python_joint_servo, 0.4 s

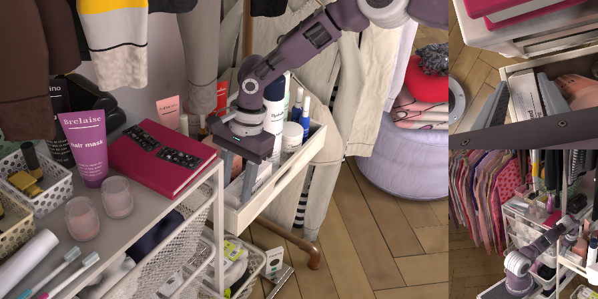R joints -8 89 35 57 -37 41 -62, 599 208 84, -4 21 -98, 98 19 -1, 43. Camera 82 695 798, 57 -50 -65, -66 -75 0
arm.servo_j([-0.134, 1.557, 0.619, 1.001, -0.648, 0.712, -1.088])
arm.gripper.move(0.043)

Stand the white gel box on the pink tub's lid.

arm.servo_j([-0.134, 1.563, 0.617, 0.997, -0.650, 0.709, -1.089])
arm.gripper.move(0.030)
